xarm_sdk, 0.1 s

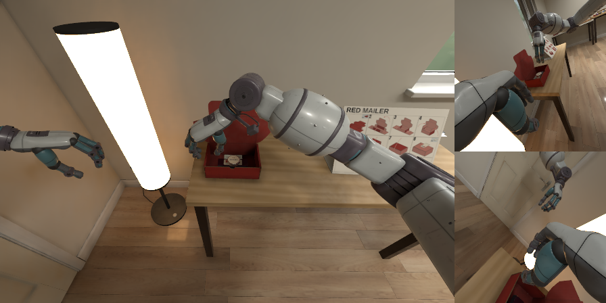R 656 66 997, 20 4 -98, -12 99 1, 43, tips 21 26 153, 30 91 155, 6 89 154. L 587 442 995, 1 -29 -96, -55 80 -25, 41, tips 21 -26 153, 30 -88 155, 6 -88 155. Base. Head 0 43. Camera 215 -2 1411, 73 0 -68, 0 -100 0
right.set_servo_cartesian([656.0, 66.4, 996.5, 179.2, 11.6, -173.2])
right.set_gripper_position(310)
right.move_thumb(21.5, 25.9, 153.4)
right.move_index(29.9, 90.6, 154.9)
right.move_middle(6.1, 88.9, 154.3)
left.set_servo_cartesian([587.5, 441.8, 995.3, -165.5, -8.7, -147.7])
left.set_gripper_position(296)
left.move_thumb(21.5, -26.2, 153.5)
left.move_index(30.1, -87.7, 155.0)
left.move_middle(5.8, -88.4, 154.6)
base.move(0.0, 0.0, 0.0)
head.move(0.0, 43.0)

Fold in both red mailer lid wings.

right.set_servo_cartesian([675.8, 13.9, 1005.8, 180.6, 12.8, -164.4])
right.set_gripper_position(282)
right.move_thumb(21.4, 27.0, 153.4)
right.move_index(29.9, 86.7, 155.0)
right.move_middle(6.1, 87.4, 154.3)
left.set_servo_cartesian([608.6, 405.6, 1000.1, -165.6, -4.7, -156.2])
left.set_gripper_position(265)
left.move_thumb(21.4, -28.5, 153.0)
left.move_index(30.1, -86.0, 154.5)
left.move_middle(5.8, -87.1, 154.1)
base.move(-0.1, 0.2, 0.0)
